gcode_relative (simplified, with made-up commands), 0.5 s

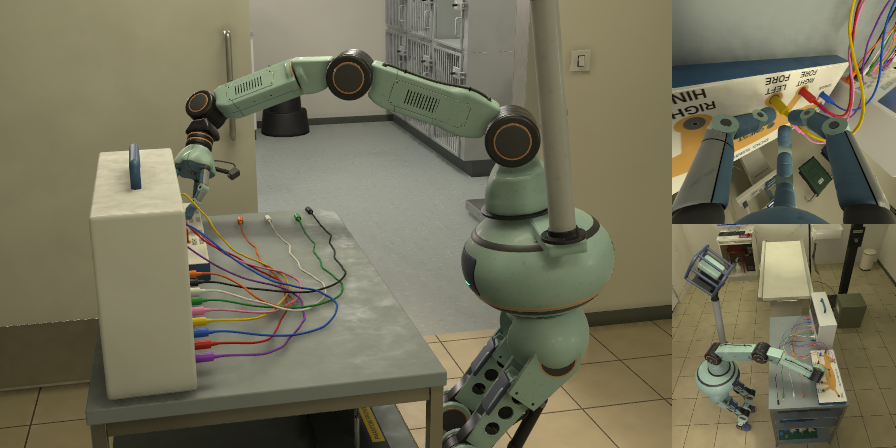R 685 72 89, 12 67 -73, 13 72 68, 15, tips 0 -19 147, 11 8 146, -11 8 146. Base. Camera 330 1868 621, 2 -95 -30, -100 -1 -1

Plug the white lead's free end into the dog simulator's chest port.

G91 G1 X-33.0 Y-34.8 Z30.9 A-18.5 B0.1 C4.0 S23.0
M100 (index) -2.1 -0.2 0.6
M100 (middle) 2.7 -1.8 -0.3
